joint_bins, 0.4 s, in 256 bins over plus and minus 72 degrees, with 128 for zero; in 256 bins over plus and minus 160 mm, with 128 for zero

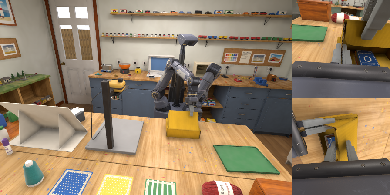R joints -64 43 -43 76 1 62 -63, 517 37 138, 33 0 -94, 94 1 33, 24. L joints -24 35 3 134 -149 74 152, 509 83 85, 99 1 -14, 1 -100 0, 2. Torso joints 403. Base. Camera 1434 -185 627, -92 -9 -39, -11 99 3

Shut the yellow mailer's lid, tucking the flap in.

127 127 128 131 127 124 129 73 128 128 128 128 128 128 128 0 128 128 128 128
